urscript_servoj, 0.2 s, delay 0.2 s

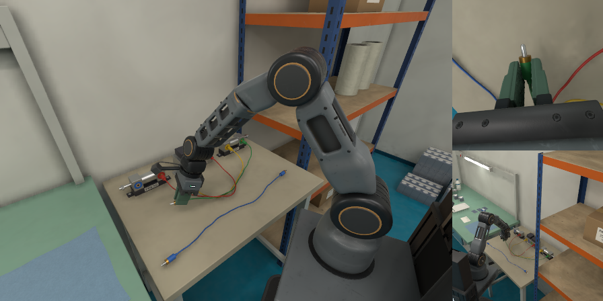R joints 1 28 111 34 31 -77, 532 48 868, 25 28 -93, 75 -66 -1, 13. Torso joints 450. Base. Camera 162 456 1383, 38 -76 -53, -89 -45 -1
servoj([0.0139, 0.4891, 1.9423, 0.6010, 0.5344, -1.3518])
rq_move(219)
set_torso([0.450])
set_base([0.000, 0.000, 0.0000])

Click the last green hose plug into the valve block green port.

servoj([0.0969, 0.4367, 1.9637, 0.5116, 0.4948, -1.0744])
rq_move(254)
set_base([0.000, 0.000, -0.0004])
